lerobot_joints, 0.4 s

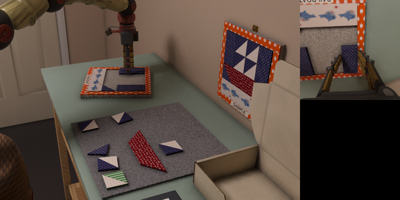R joints -38 51 12 47 1 67 56, 665 508 42, 2 4 -100, 31 95 4, 56. Torso joints 119. Base. Camera 271 -937 653, 29 84 -46, 95 -32 0
{"j1.pos": -38.3, "j2.pos": 51.2, "j3.pos": 12.3, "j4.pos": 47.1, "j5.pos": 1.2, "j6.pos": 66.5, "j7.pos": 55.9, "grip.pos": 43, "t1.pos": 118.7, "forward.pos": 0.0, "left.pos": 0.0, "turn_left.pos": 0.0}

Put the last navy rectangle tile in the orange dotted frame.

{"j1.pos": -38.2, "j2.pos": 51.7, "j3.pos": 12.1, "j4.pos": 46.6, "j5.pos": 1.1, "j6.pos": 66.9, "j7.pos": 55.9, "grip.pos": 54, "t1.pos": 118.7, "forward.pos": 0.0, "left.pos": 0.0, "turn_left.pos": 0.0}
